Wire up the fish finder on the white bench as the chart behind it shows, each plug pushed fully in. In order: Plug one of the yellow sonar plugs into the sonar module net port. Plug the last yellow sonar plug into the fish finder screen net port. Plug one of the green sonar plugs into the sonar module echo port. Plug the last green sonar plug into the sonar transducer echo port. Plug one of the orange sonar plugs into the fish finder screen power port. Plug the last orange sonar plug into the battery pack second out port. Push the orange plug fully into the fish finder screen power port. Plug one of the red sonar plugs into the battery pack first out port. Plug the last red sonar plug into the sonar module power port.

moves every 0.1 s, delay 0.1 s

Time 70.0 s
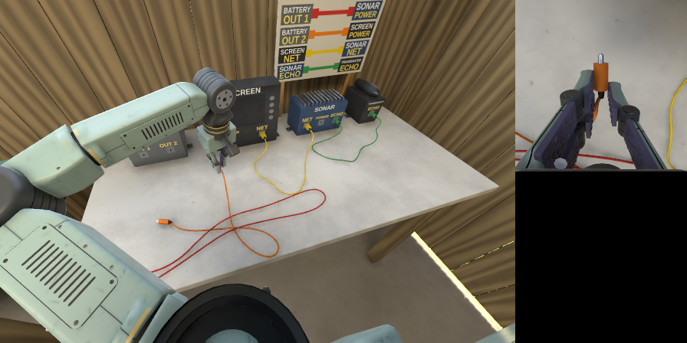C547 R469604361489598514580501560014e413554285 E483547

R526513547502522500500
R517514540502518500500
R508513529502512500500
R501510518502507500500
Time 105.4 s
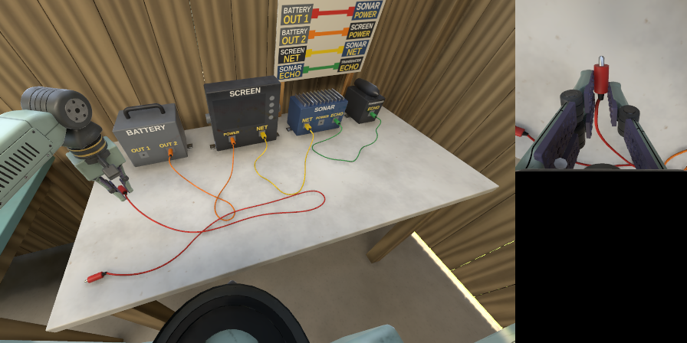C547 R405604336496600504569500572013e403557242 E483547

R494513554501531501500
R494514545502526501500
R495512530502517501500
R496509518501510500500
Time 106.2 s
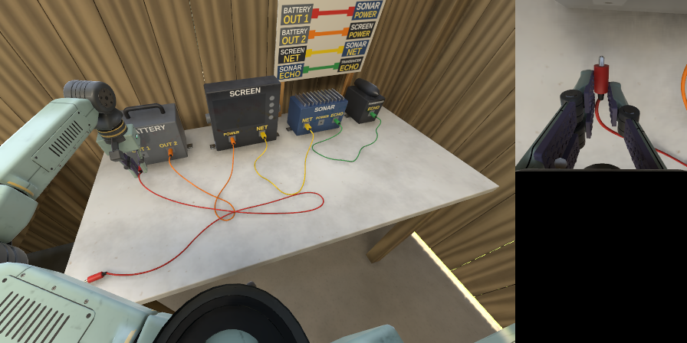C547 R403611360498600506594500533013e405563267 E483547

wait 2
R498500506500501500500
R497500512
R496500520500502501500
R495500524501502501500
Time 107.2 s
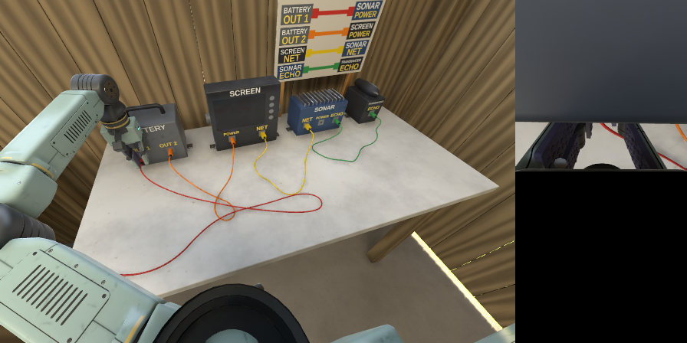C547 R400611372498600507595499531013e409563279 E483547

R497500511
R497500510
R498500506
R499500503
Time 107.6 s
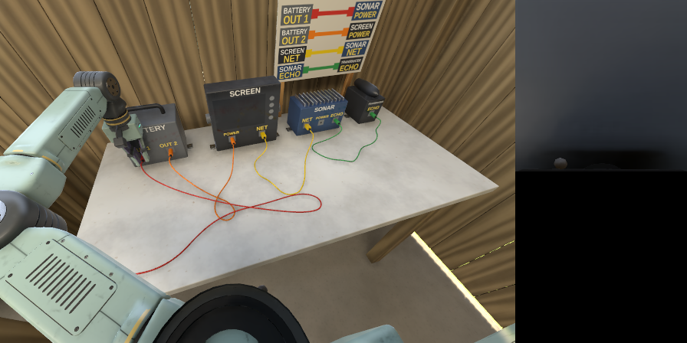C547 R399611374499600505595500531013e410563282 E483547

R499500501
R500500499
hold
hold
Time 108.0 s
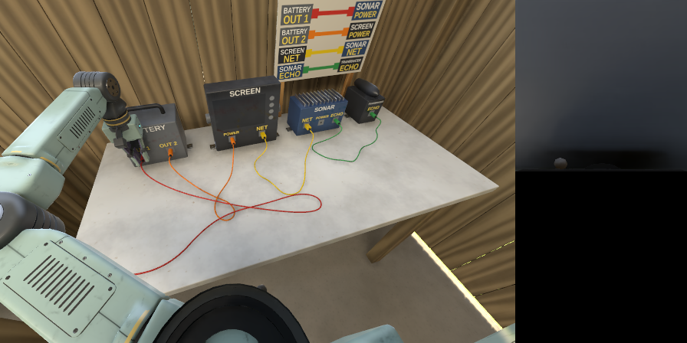C547 R399611373498600507595500531013e409563280 E483547

hold
hold
R500499499
hold
hold
R499499498500501500518
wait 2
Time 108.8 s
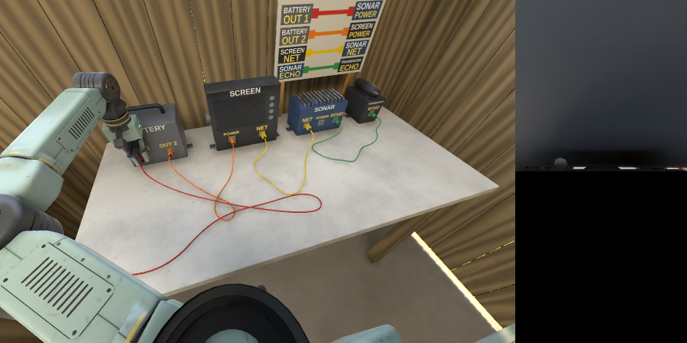C547 R399611373498600507595500530015e409563280 E483547

R500500500
hold
hold
R501498499
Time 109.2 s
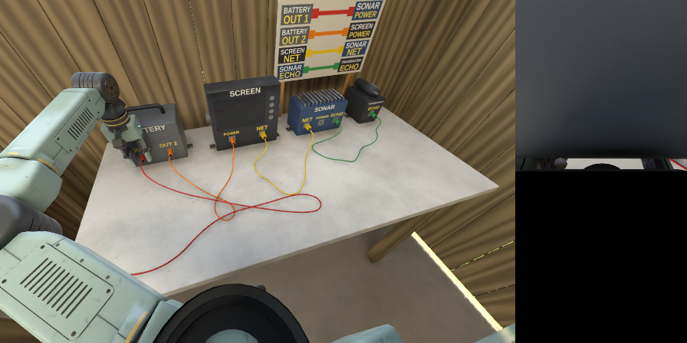C547 R399611373498600507595500530032e409563280 E483547

R501494497
R502488493500498500500
R502481487500496500500
R503478477500492500500
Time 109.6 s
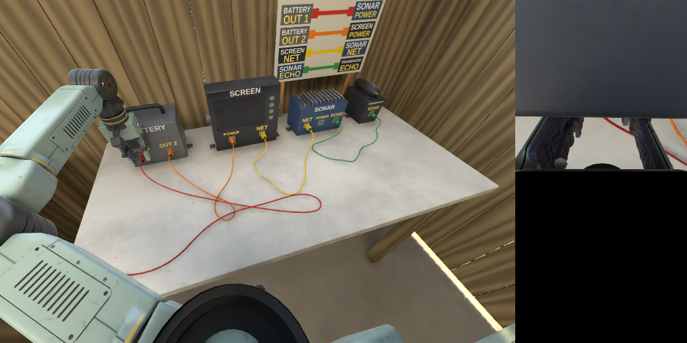C547 R400608371498600507595500532032e409561278 E483547

R503479465500485500500
R502484454500477500500
R501489445499471499500
R501494440499467499500
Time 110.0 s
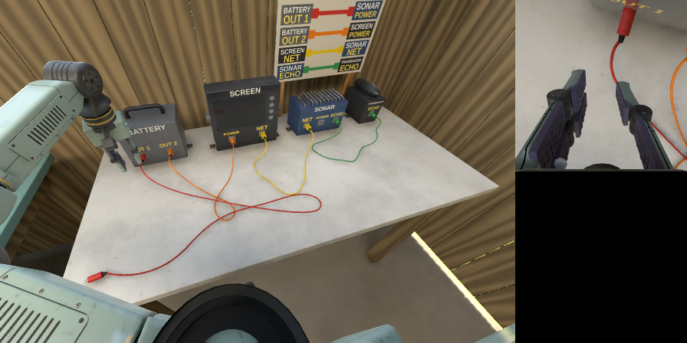C547 R401600356495600507584500554032e405557265 E483547

R501498436499464499500
R501500436499464499500
R501502436499464499500
R501505438499465499500
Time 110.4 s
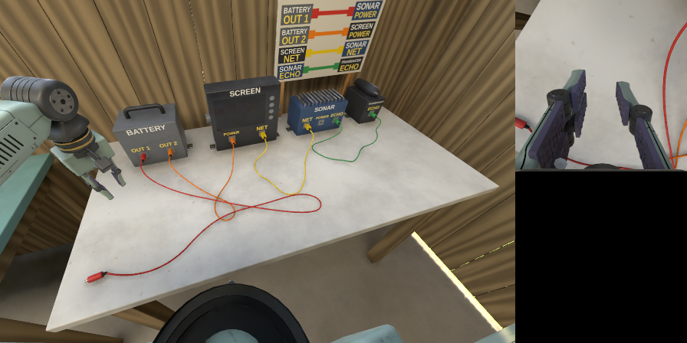C547 R401599327493600504543500590032e404553236 E483547

R501508437499464499500
R501509438500465499500
R501511439500465499500
R501514443499466499500
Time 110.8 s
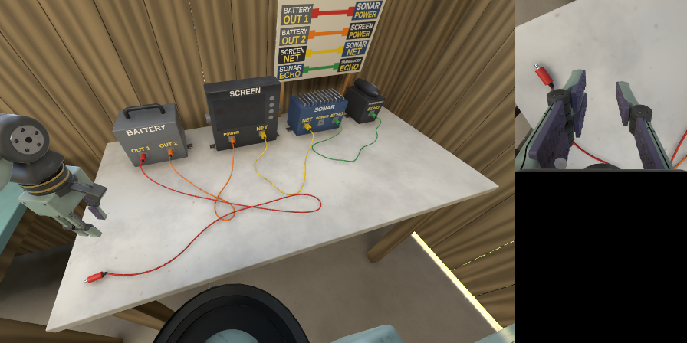C547 R402603301492600501494499600032e411553211 E483547

R501515452499471499500
R501514465499477499500
R501511478499484499500
R500507490499492499500
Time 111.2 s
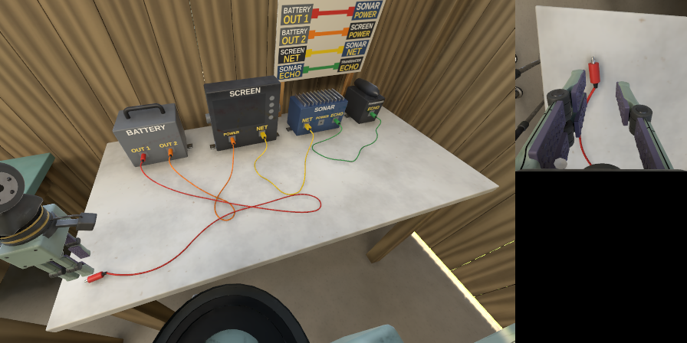C547 R402608286493600498461499592032e417554198 E483547

R500504496500497500500
hold
R500499500500500500500
hold
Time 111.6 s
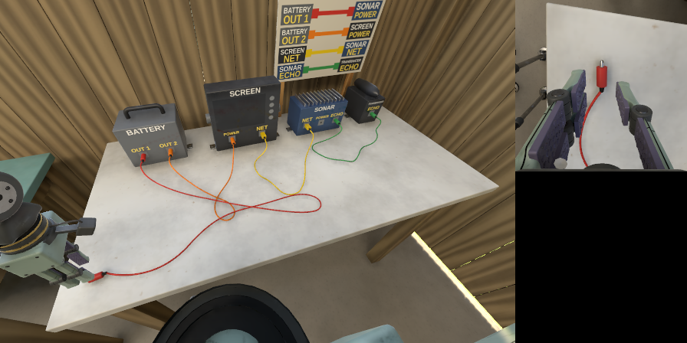C547 R402609285494600498458499591032e418555197 E483547

R501502501
R502506501
R504513502
R506520503500499500500
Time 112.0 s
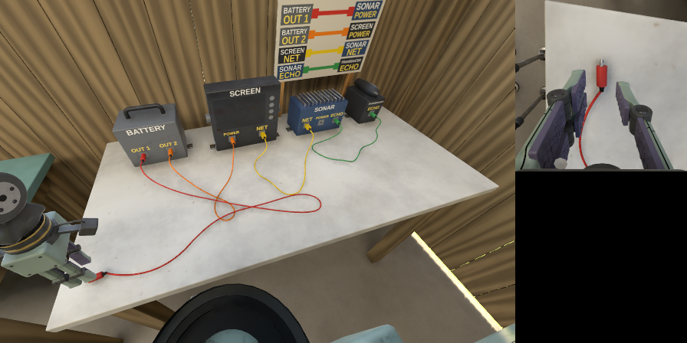C547 R403612285494600497458500591032e417556197 E483547

R507523502
R505523502
R503516501
R501510500
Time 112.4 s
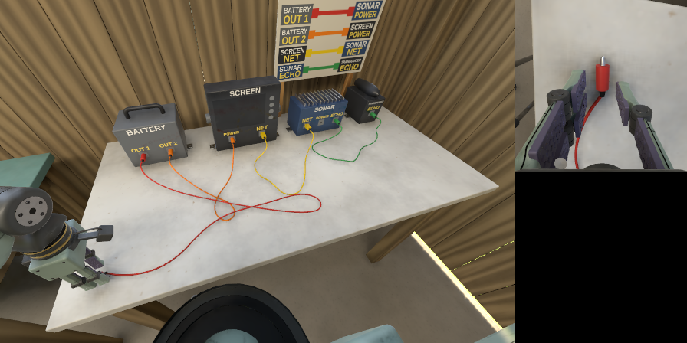C547 R405620286494600497457500590032e416559198 E483547

R500504500
R500502500
hold
hold
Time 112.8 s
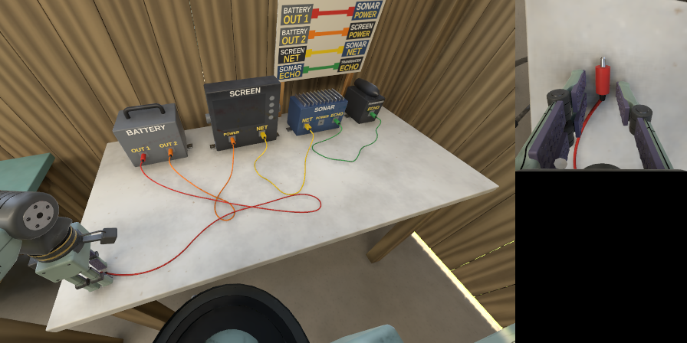C547 R405622286494600497457500590032e416560197 E483547

R500500500500500500468
hold
hold
hold
hold
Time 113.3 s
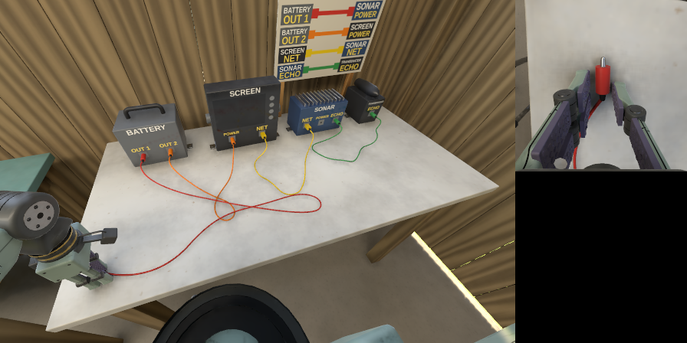C547 R405622286494600497457500590019e416560197 E483547

hold
hold
hold
R500498500
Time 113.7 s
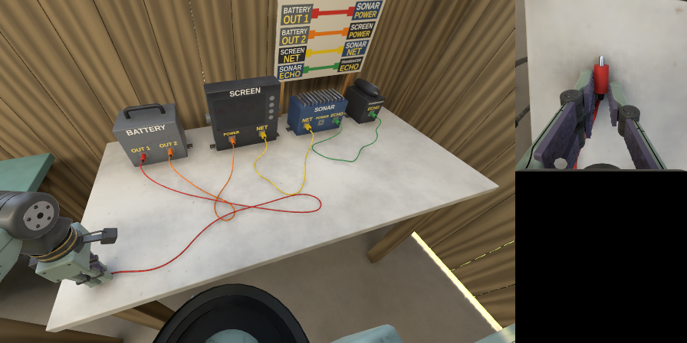C547 R405622286494600497457500590013e416560197 E483547

R500491500
R500483500
R500479500
R500481500
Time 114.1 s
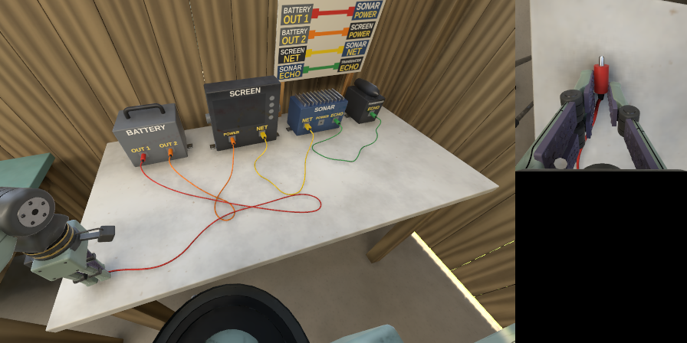C547 R405618286494600497457500590013e417558197 E483547

R500488500
hold
hold
hold
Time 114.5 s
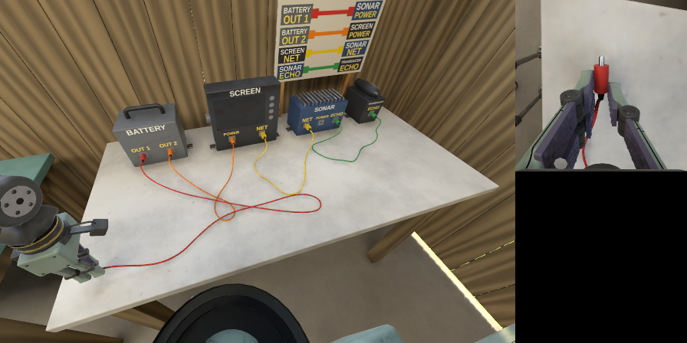C547 R405613286494600497457500590013e417556198 E483547

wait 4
R500495500
R500488500
R500481500
R499478500
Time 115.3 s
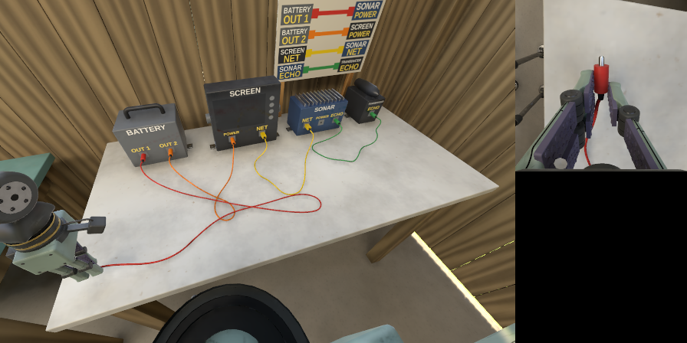C547 R405610286494600497457500590013e417555198 E483547

R500480500
R500484500
R500491500
hold
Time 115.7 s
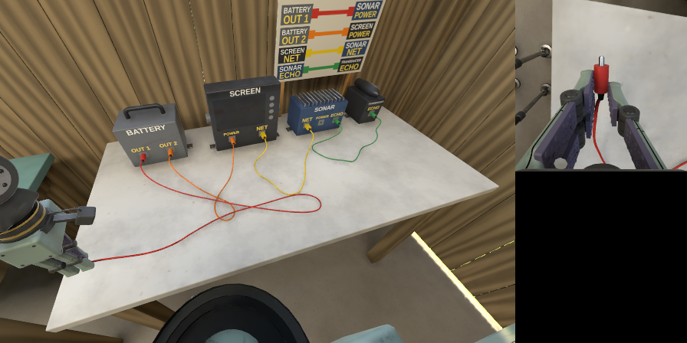C547 R405602286494600497457500590013e418551198 E483547

hold
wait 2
B502495500
B504488500
B507479499
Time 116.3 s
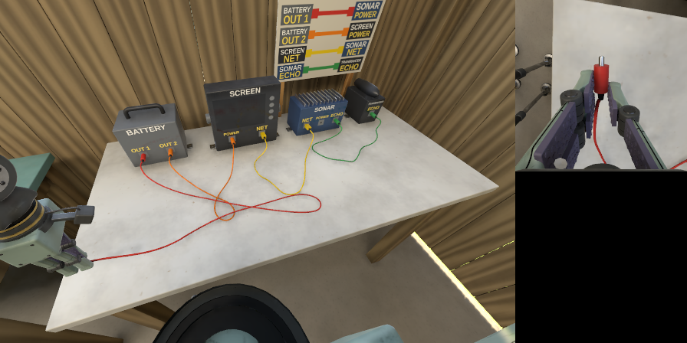C547 R405602286494600498457500590013e419551199 E483547

B510472499
B512466499
B513462499
B513460499
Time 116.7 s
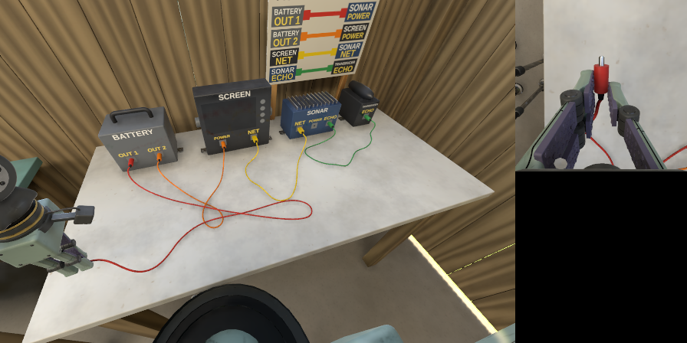C547 R405602286494600497457500590013e420551200 E483547

B514460499
B513462499
B512465499
B510471499
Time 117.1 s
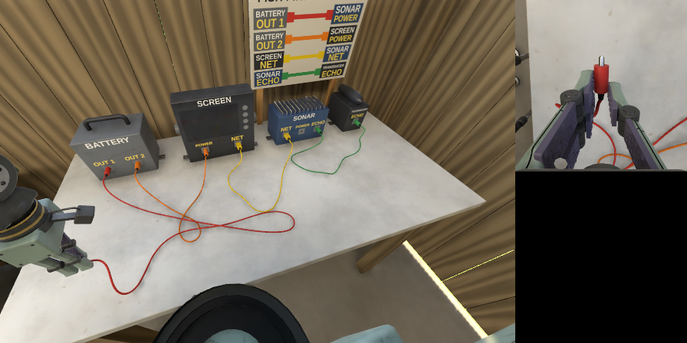C547 R405602286494600497457500590013e420551199 E483547

B507479499
B505487500
hold
hold
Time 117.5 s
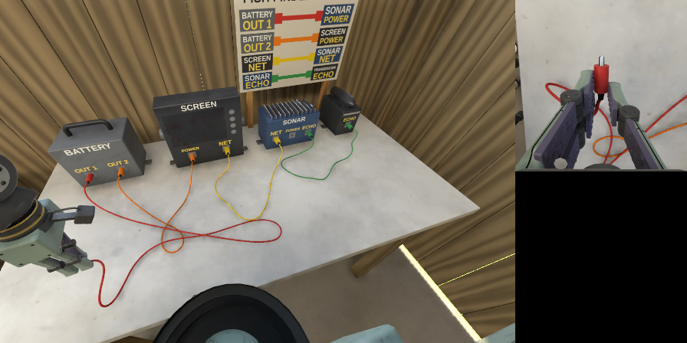C547 R405602286494600497457500590013e418551198 E483547

hold
hold
hold
R505500504500502500500
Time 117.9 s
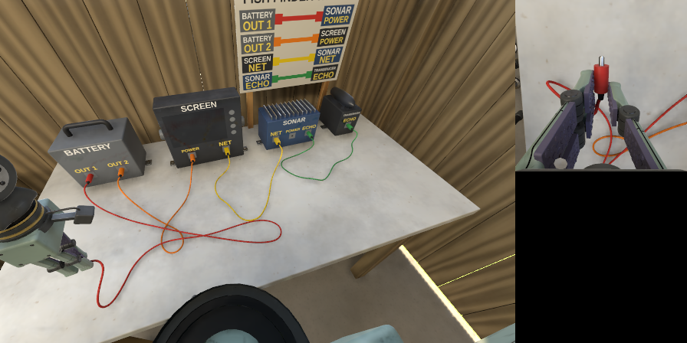C547 R405602286494600497457500590013e418551198 E483547

R512499509500504500500
R524498517500508500500
R534497525500512500500
R543497532500515500500
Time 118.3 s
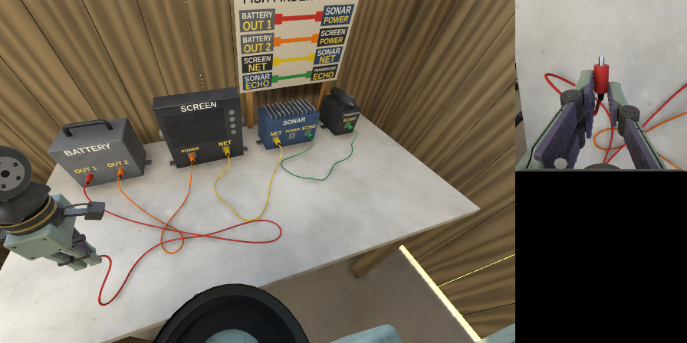C547 R412601291494600498465500594013e415549204 E483547

R548497535500517500500
R550497536500518499500
R551497538500518499500
R550498538501518499500
